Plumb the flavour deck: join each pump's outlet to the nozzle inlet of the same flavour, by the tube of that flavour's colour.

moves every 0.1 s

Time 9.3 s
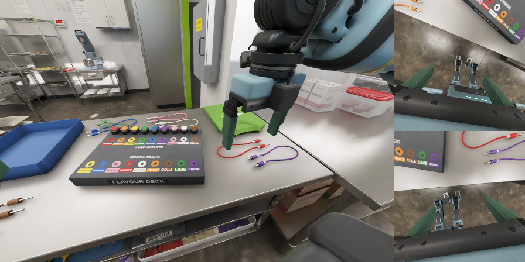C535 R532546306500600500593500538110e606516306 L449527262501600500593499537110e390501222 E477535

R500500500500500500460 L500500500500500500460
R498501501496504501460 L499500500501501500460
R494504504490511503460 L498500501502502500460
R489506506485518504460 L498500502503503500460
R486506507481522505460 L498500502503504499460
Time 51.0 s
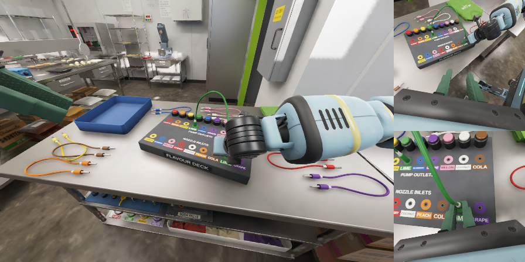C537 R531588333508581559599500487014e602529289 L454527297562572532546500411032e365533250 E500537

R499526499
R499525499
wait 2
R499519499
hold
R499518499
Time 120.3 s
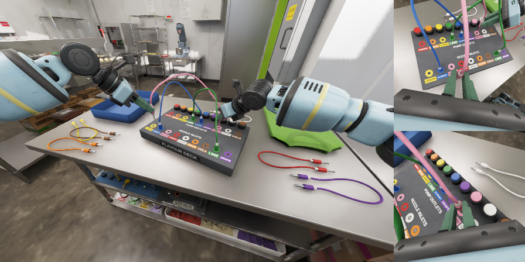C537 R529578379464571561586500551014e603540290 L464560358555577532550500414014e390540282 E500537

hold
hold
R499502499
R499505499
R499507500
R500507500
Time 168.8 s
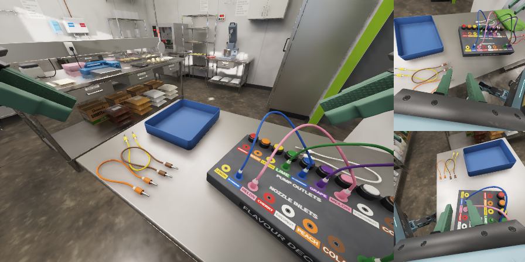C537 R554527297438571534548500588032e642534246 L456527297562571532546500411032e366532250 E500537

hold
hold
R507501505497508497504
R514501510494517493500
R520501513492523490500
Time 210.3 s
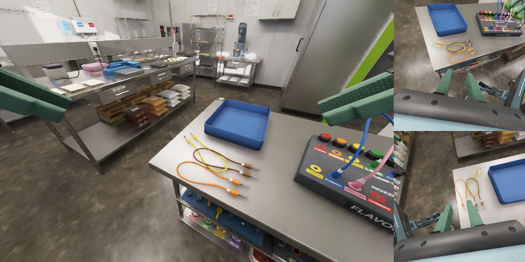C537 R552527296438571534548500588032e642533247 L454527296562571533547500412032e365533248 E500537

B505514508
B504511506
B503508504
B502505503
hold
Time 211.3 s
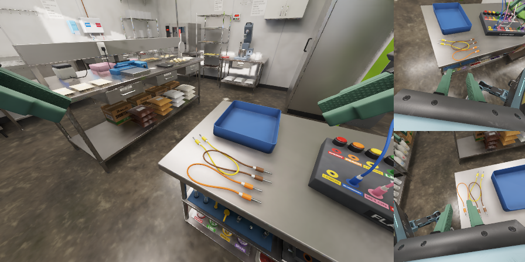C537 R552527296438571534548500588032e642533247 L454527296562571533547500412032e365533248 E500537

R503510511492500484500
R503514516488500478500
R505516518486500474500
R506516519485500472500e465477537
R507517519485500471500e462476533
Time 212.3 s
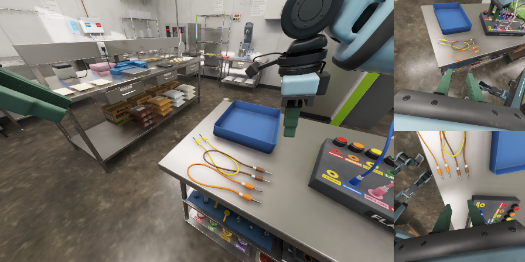C537 R558551315525596487547500588036e607512278 L454527297562571533547500412032e365533248 E500537

R505545516489500479500e459495519
R504544516489500479500e454501521
R504544516490500480500e455512523
R504543514491499482500e462524523
R503542510491499484500e467531521
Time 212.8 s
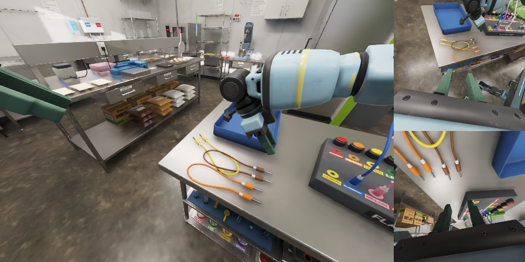C537 R560575323558575469547500588036e585516290 L454527296562571533547500412032e365533249 E500537

R502538506493500487500e473529516
R502532502496500490500e479524512
R501526500497499493500e483516507
R501520500498499495500e489514505
R500511500499500497500e494509503
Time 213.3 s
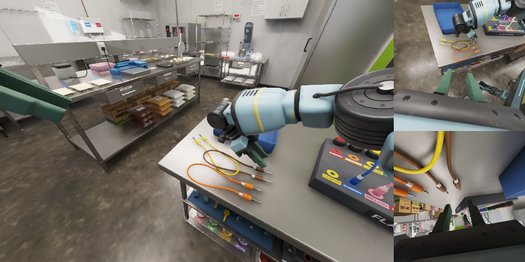C537 R561592325570561463546500589036e574528296 L454527296562571533547500412032e365533249 E500537

hold
hold
hold
R500510502500497501500
R500520504500495501500
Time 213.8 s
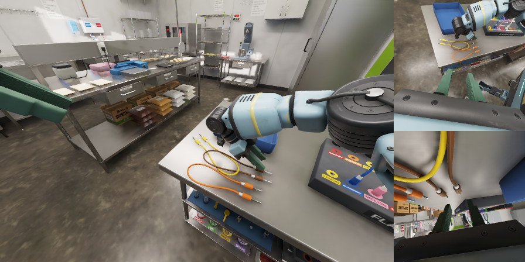C537 R561596326571560465544500590036e573530296 L454527297562571533547500412032e365533249 E500537

R500522503500495501500
R500519503500496501500
R500515501
R500512500
R500507500
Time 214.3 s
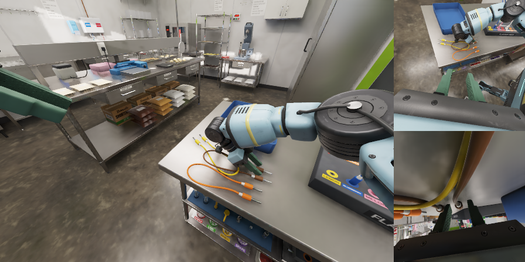C537 R561604327573561468540500592036e572536297 L454527297562571533547500412032e365533249 E500537

hold
hold
R500503500500499501500
hold
hold
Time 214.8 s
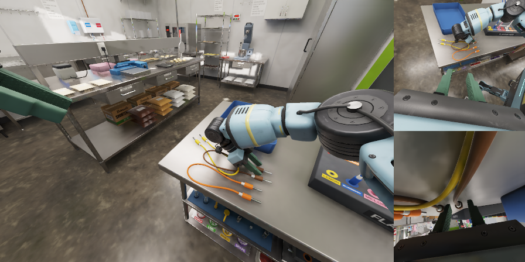C537 R561604327573561469540500592036e572536298 L454527297562571533547500412032e365533249 E500537

R500503500500500501464
hold
hold
hold
hold
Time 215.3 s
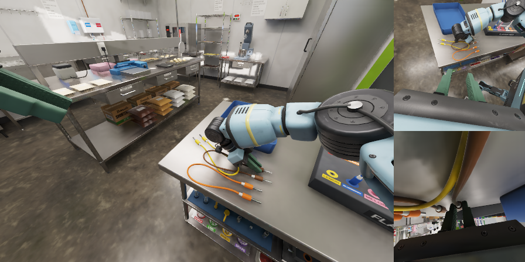C537 R561604327573561469539499592014e572535297 L454527297562571533547500412032e365533249 E500537

hold
hold
R500490499e500491498 L500500500500500500514
R500476499e503482496
R499462500501501503500e508473493
R498457499502501506500
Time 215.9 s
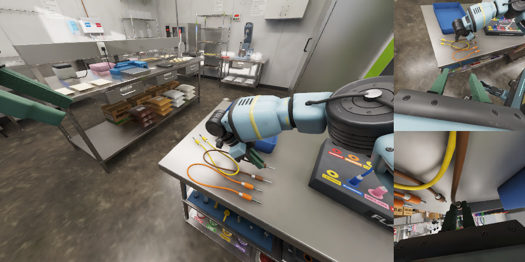C537 R561595326571563469540500592013e574528296 L454527296562571533547500412046e365533248 E500537

R497451501505501510500
R496452500506501514500
R495451500508501517500e527467481
R494450500509501518500e527469479
R494450500509501519500e526474479
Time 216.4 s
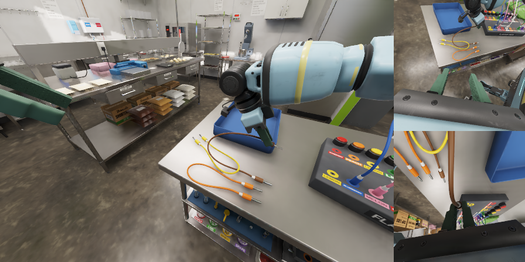C537 R558568326551583478541499591013e587511287 L454527296562571533547500412046e365533248 E500537

R494451500508501520500e525478479
R493451501509502520500e522481480
R492449501509502520500e520484480
R492449501509501520500e518487481
R492449501510501520500e516489483
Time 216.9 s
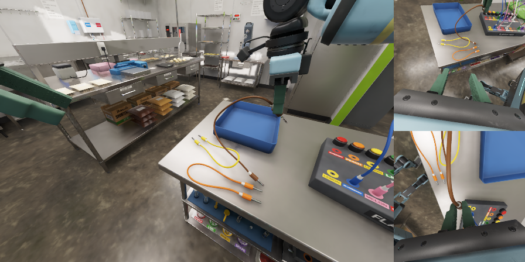C537 R555543326520598491543499590013e598501276 L454527296562571533547500412046e365533248 E500537

R491450499509501519500e514490484
R489453497509501519500e512491485
R482460493509501519500e513496488
R477467488508501517500e513503494
R474477484506501514500e511508500
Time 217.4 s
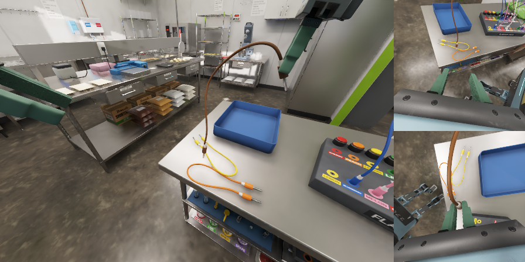C537 R546516323482598510545499589013e605498269 L454527296562571533547500412046e365533248 E500537

R473485483505501512500e509511503
R474489483505501511500e507511504
R477491485504501509500e505510505
R481492487503500508500e502507505
R484494489503500506500e502505503
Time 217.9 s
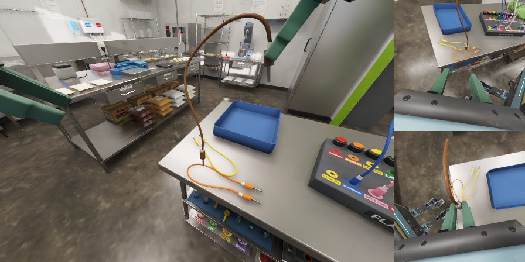C537 R533510314464592518546500589013e608503271 L454527296562571533547500412046e365533248 E500537

R487496491502500505500e501504502
R489496493502500504500e500503502
R494498496501500503500e500503502
R498499499
hold
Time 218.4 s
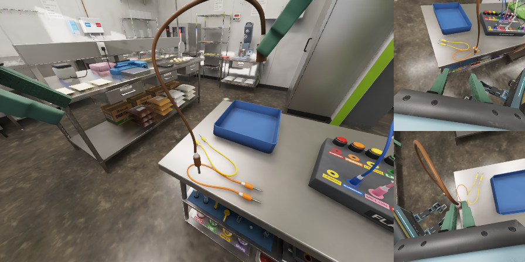C537 R529508311459589521546501589013e609504272 L454527296562571533547500412046e365533248 E500537

hold
hold
hold
hold
hold
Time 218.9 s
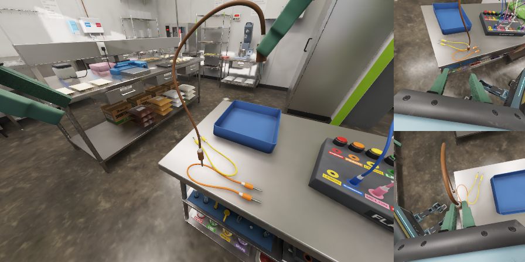C537 R529508311459589521546501589013e609504272 L454527296562571533547500412046e365533248 E500537

hold
hold
B500499498
B498496491
B496490479
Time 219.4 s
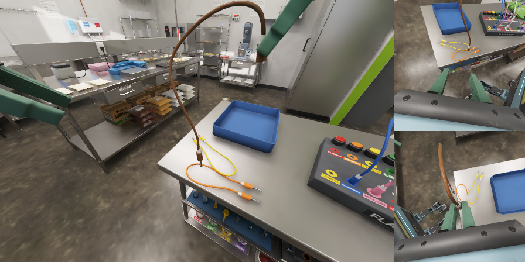C537 R529508311459589521546501589013e610504271 L454527296562571533547500412046e366533249 E500537

B494484466
B493479455
B491475445
B489472437
B487470431
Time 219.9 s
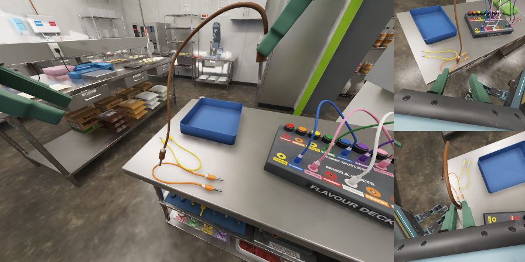C537 R529508311459589520546501589013e609504271 L454527296562571533547500412046e365533248 E500537

B486468426
B486466423
B486466424
B487467427
B488469431
